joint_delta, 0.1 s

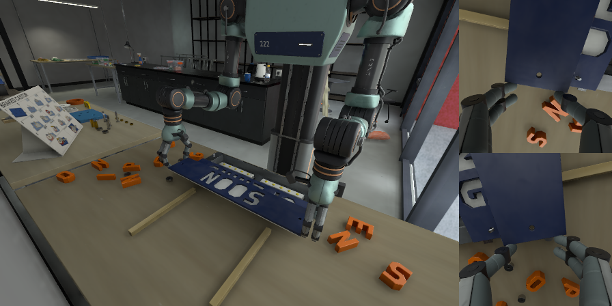R joints -3 4 108 3 -104 9, 397 -258 88, 1 -1 -100, 99 -14 1, 58, tips 0 -38 145, 12 37 146, -12 37 146. L joints -4 2 108 2 -104 9, 395 250 88, 0 1 -100, -99 -14 -1, 59, tips 0 39 145, 12 -37 147, -12 -37 147. Torso joints 906. Base. Camera 828 301 479, -72 -52 -46, -60 80 3

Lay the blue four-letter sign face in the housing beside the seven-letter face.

R417503580511502512501t500499500i500498500m500500500 L419496578503500505500t500501501i500502500m500500500 B500500500
